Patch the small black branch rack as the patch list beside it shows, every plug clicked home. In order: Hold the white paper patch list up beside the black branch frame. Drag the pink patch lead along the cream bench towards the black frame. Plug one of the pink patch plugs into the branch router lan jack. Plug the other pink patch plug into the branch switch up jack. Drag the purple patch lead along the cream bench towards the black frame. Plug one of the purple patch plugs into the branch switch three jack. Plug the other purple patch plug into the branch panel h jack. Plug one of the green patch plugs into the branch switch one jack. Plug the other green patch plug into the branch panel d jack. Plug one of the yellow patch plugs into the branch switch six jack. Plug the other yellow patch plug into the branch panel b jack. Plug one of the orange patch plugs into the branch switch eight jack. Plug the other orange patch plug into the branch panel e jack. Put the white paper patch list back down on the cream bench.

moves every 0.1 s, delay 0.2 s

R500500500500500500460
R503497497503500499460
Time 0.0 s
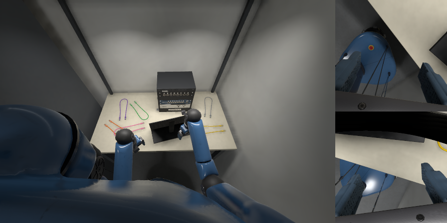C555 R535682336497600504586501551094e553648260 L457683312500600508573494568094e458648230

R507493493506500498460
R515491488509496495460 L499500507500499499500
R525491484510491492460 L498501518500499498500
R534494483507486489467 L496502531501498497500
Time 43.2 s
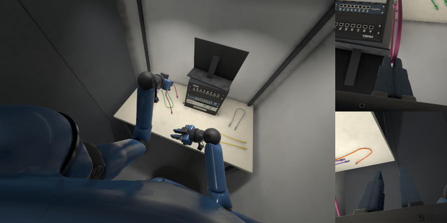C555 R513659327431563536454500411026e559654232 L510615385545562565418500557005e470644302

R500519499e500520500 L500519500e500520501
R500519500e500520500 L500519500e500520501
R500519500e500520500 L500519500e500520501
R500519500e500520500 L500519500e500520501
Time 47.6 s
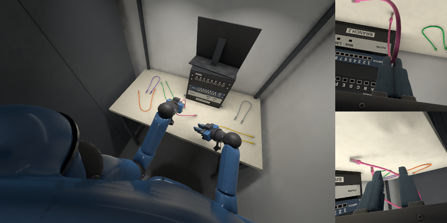C555 R550664341453562563420499441026e560654230 L520648370535561571410501544005e464653273

L480538494
L483537494
L486536495
L489533496
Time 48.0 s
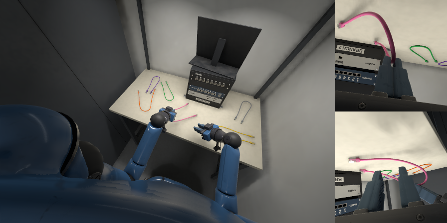C555 R550664341453562563419499441026e560654230 L512665368535561571410501544005e456654260

L491529497
L493525498
L495520499
L497514499
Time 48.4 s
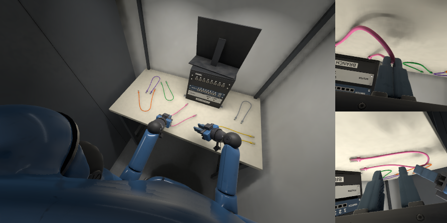C555 R550664341453562563419499441026e560654230 L508678367535561571410501544005e454653254

L498510499
L498506499
hold
L500501500
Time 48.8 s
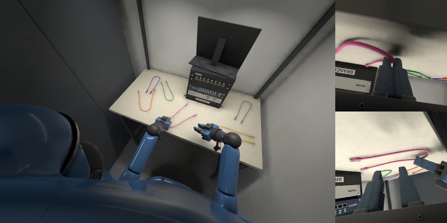C555 R550664341453562563419499441026e560654230 L507682366535561571410500544005e453653252

hold
hold
hold
hold
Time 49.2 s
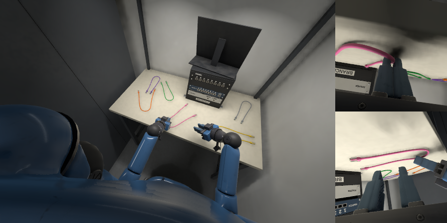C555 R550664341453562563419499441026e560654230 L507682366535561571410501544005e453653252

L501499500
R500500499
hold
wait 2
L500500499500500501515
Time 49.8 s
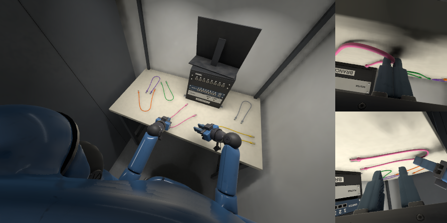C555 R550664341453562563419499441026e560654230 L507682366535561571410501544005e453653253

hold
L500499500500500500500
hold
L500500500
hold
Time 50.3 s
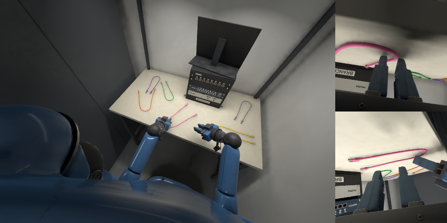C555 R550664341453562563419499441026e560654230 L507682366535562571410500544020e453653253

L500496500500500500506
L500489500
R500500501500502499500 L500481501
R500500503500505499500 L500474502500501500500
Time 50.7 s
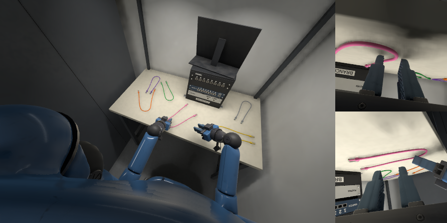C555 R550664340453562563419499441026e560654230 L507680366535562571410500544026e453653253

R500500508500510500500 L499475506500502500500
R501501514499517499500 L499482511500503500500
R500502517497522499500 L499489514500504500500
R500502519497524499500 L499492515500505500500
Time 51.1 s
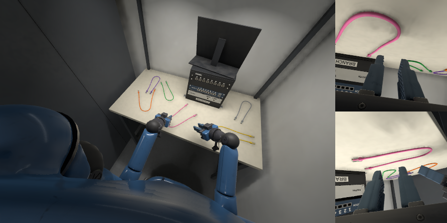C555 R551664343461562568413500451026e560654229 L507670368536562570411500546026e455654257

R501501519498525499500 L498494515500505500500
R501501518498526500500 L498494515500505500500
R501502518498526500500 L498493515500505500500
R501501518498526500500 L498493515500505500500
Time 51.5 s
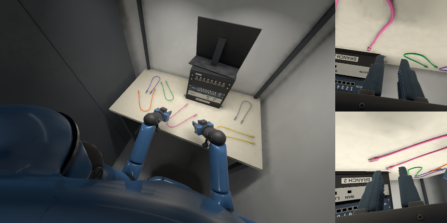C555 R551665352489566575401500486026e559654233 L506667375541562567415500553026e458654264

R501501517497526500500 L498494515500505500500
R500502516497525501500 L499494516500505500500
R500502516498525501500 L499494515500504500500
R500501516498526501500 L498493515500504500500
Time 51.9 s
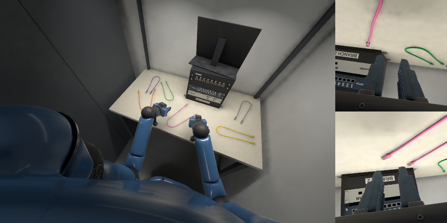C555 R551666360518569570403500525026e555652246 L506664382547562563419500559026e460653272

R500501515497526501500 L498493515500505500500
R499501514497525502500 L498493515500505500500
R498501514498525502500 L498494515500505500500
R498501514499525502500 L499494514500505500500
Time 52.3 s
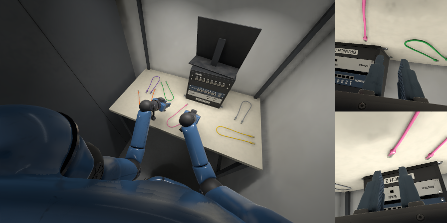C555 R551667367545572553424500565026e548646263 L505661389552562559425500566026e461652281

R498501512499521502500 L499494512500504500500
R498500508499515502500 L499495509500503500500
R499500504499509501500 L499498505
R500500501
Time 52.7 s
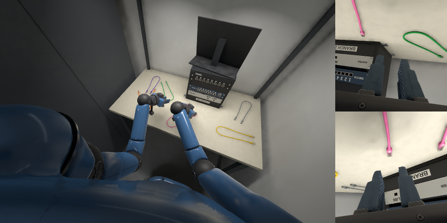C555 R550668372557574535448500585026e542637277 L505659395555562556429500570026e461650288

hold
R500500499500500500500
hold
hold
